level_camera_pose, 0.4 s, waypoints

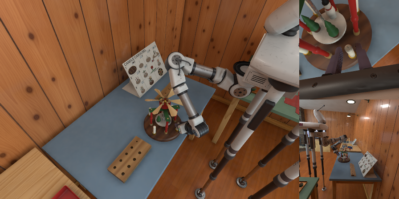R 188 881 640, -31 70 65, 91 0 42, 29. Base. Camera 990, 0 72 70, 100 0 0
R547720410469570565591500542029 B500500500

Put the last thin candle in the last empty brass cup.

R558714399469569565591500542029
